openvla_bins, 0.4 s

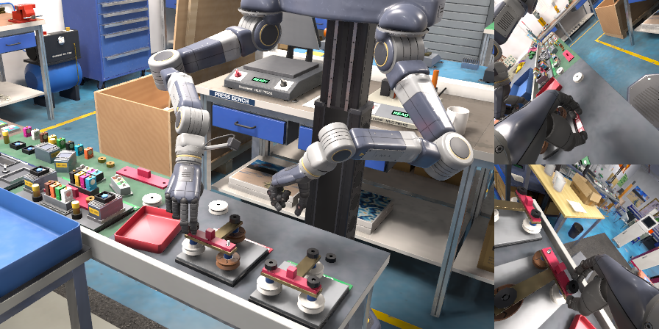R -127 136 1203, -3 90 43, -7 42 -90, 32, tips 15 23 125, 24 70 126, 6 71 125, -10 40 66, -21 39 60. L 103 105 1273, -2 90 43, 81 27 -51, 32, tips 15 -23 125, 24 -70 125, 6 -71 126, -10 -40 66, -21 -39 60. Base. Camera 746, 3 -90 -43

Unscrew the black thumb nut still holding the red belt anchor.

128 128 128 128 128 128 54 128 133 128 128 123 128 128 124 128 128 128 128 128 128 128 128 128 128 128 128 128 87 128 128 128 128 128 128 128 128 128 128 128 128 128 128 128 128 128 128
